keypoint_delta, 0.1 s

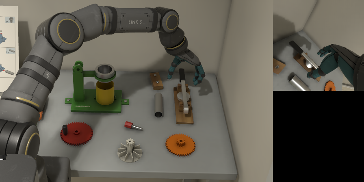R 166 818 1047, -17 99 1, 99 17 2, 66, tips 12 0 105, 18 78 105, 3 79 105. Base. Camera 911, 2 64 77, 100 -4 0

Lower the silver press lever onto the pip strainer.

R503508500504501500495500501t500503500i500496500m500496500 B500500500
